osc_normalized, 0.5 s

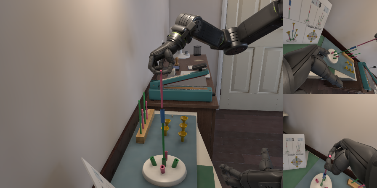R 527 -224 327, 11 52 -85, 98 -17 2, 0, tips 15 30 90, 17 45 92, 5 38 54, -9 36 48, -18 35 44. L 397 50 191, -22 -96 -15, -88 13 45, 81, tips 13 10 103, 18 -89 104, 3 -90 105, -11 -90 102, -24 -88 86. Base. Camera 678 455 533, -12 -93 -36, -99 15 -5

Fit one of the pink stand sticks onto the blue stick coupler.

[0.001, 0.008, -0.080, 0.019, -0.011, 0.000, 1.00, 0.000, 0.000, 0.000, 0.000, 0.000, 0.000, 0.000, 0.000, 0.000, 0.000, 0.000, 0.000, 0.000, 0.000, 0.000, 0.000, 0.000, 0.000, 0.000, 0.000, 0.000, -1.00, 0.000, 0.000, 0.000, 0.000, 0.000, 0.000, 0.000, 0.000, 0.000, 0.000, 0.000, 0.000, 0.000, 0.000, 0.000, 0.000, 0.000, 0.000]
